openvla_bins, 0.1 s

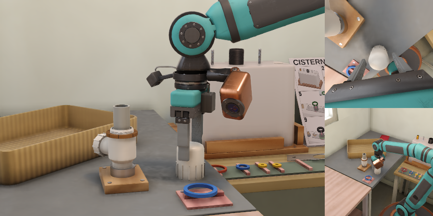R 55 80 984, 0 98 19, 35 -18 92, 74. Camera 326, 0 -98 -19

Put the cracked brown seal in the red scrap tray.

123 110 123 128 138 130 173
